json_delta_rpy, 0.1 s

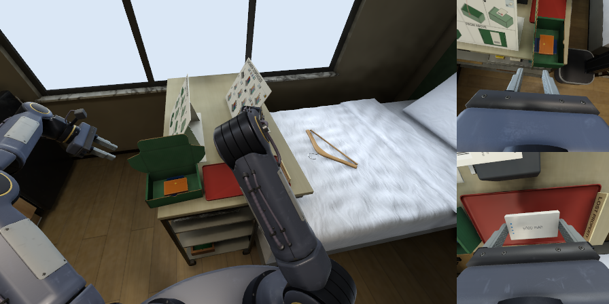R 571 -206 101, 0 0 -100, -1 -100 0, 104. L 601 301 220, 2 -61 -79, -100 -3 0, 40. Base. Head -12 47. Camera 52 -15 727, 67 -14 -73, -21 -98 0

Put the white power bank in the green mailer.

{"right": {"position": {"x": -5.2, "y": 20.1, "z": 5.5}, "rotation": {"roll": 0.1, "pitch": -0.1, "yaw": 0.2}, "grip": 0.90}}
